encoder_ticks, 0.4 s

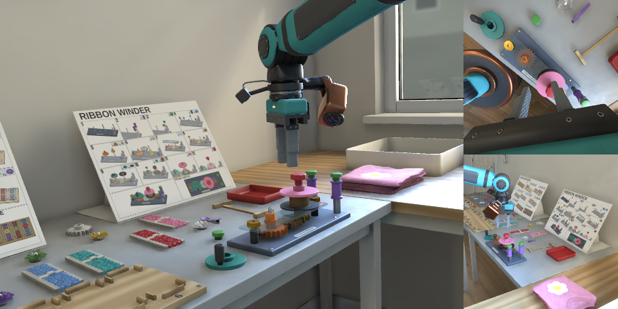R joints 22 -5 108 1 77 97, 562 -200 154, 0 1 -100, 87 -49 0, 42. Camera -60 538 311, 72 -68 -15, -69 -72 -6
2298,1991,3274,2055,2926,3153,42

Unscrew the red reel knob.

2334,2017,3283,2049,2893,3241,42
